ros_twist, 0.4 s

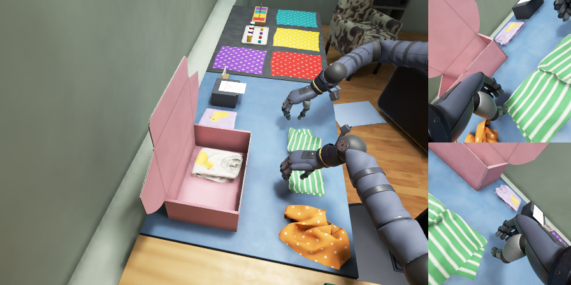R 533 -200 871, -1 1 -100, 99 12 0, 26, tips 15 26 125, 21 68 125, 4 67 125, -12 68 122, -28 70 109. L 528 85 869, 0 0 -100, -96 27 0, 26, tips 15 -26 125, 21 -67 126, 4 -68 125, -13 -68 121, -27 -70 109. Base. Camera 688 649 1588, 14 -66 -73, -98 -19 -1

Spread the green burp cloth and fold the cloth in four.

right_twist: {linear: {x: 0.004, y: 0.010, z: -0.003}, angular: {x: 0.00, y: 0.00, z: -0.04}}
right_gripper: {position: 0.026}
right_thumb: {thumb_x: 0.000, thumb_y: 0.000, thumb_z: 0.000}
right_index: {index_x: 0.000, index_y: 0.000, index_z: 0.000}
right_middle: {middle_x: 0.000, middle_y: 0.000, middle_z: 0.000}
right_ring: {ring_x: 0.000, ring_y: 0.000, ring_z: 0.000}
right_little: {little_x: 0.000, little_y: 0.000, little_z: 0.000}
left_twist: {linear: {x: 0.004, y: 0.014, z: -0.009}, angular: {x: 0.01, y: 0.01, z: 0.17}}
left_gripper: {position: 0.026}
left_thumb: {thumb_x: 0.000, thumb_y: 0.000, thumb_z: 0.000}
left_index: {index_x: 0.000, index_y: 0.000, index_z: 0.000}
left_middle: {middle_x: 0.000, middle_y: 0.000, middle_z: 0.000}
left_ring: {ring_x: 0.000, ring_y: 0.000, ring_z: 0.000}
left_little: {little_x: 0.000, little_y: 0.000, little_z: 0.000}
cmd_vel: {linear: {x: 0.000, y: 0.000}, angular: {z: 0.000}}
